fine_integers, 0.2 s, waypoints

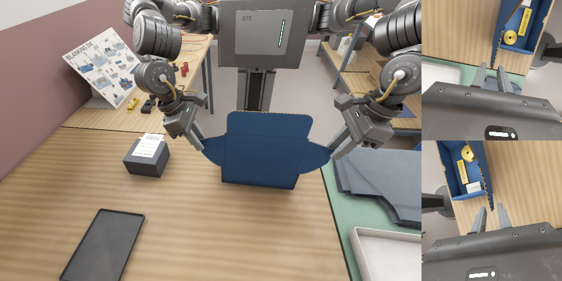R 664 -147 182, -1 41 -91, 100 2 0, 24. L 657 198 194, 1 -27 -96, -100 -2 0, 24. Base. Camera 1053 -21 578, -70 -17 -69, -19 98 -5
66412,-14692,18221,-19676,-20008,-4201,2398,65695,19768,19364,20981,-20501,2917,2429,0,0,0

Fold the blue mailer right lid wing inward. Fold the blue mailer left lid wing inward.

66408,-14337,17895,-19583,-20082,-4210,2398,65708,18344,18532,20993,-20502,2921,2429,21,0,5
